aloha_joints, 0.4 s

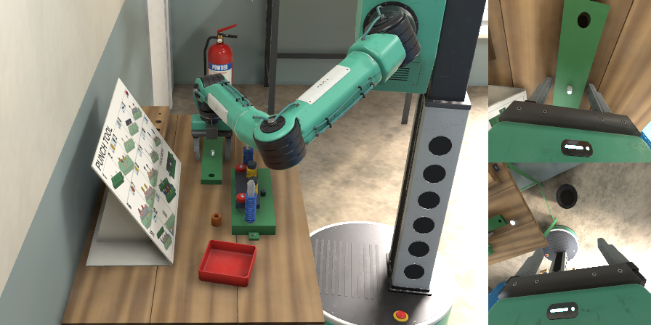R joints 113 55 -92 118 -71 98 -115, 477 -242 336, 0 0 -100, 0 -100 0, 110. L joints 59 50 -77 110 68 -86 -22, 519 238 15, 0 0 -100, -99 -16 0, 72. Torso joints 653. Base. Camera 233 1751 962, 11 -84 -53, -99 -14 2
[1.036, 0.868, -1.348, 1.915, 1.187, -1.505, -0.390, 0.66, 1.964, 0.952, -1.606, 2.060, -1.235, 1.712, -2.013, 1.00, 0.653, 0.000, 0.000, 0.000]

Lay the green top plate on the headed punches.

[1.035, 0.874, -1.346, 1.920, 1.186, -1.500, -0.391, 0.42, 1.964, 0.952, -1.606, 2.061, -1.235, 1.712, -2.013, 1.00, 0.653, 0.000, 0.000, 0.000]
